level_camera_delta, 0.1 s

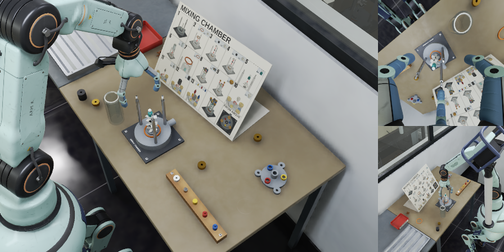R -175 1011 889, 1 100 0, 46 0 89, 106, tips 0 -64 147, 51 29 147, -52 30 146. Base. Camera 1235, -1 81 59, 100 1 0

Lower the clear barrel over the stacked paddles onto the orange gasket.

R470499518500500500482t500507500i490494500m511494500 B500500500
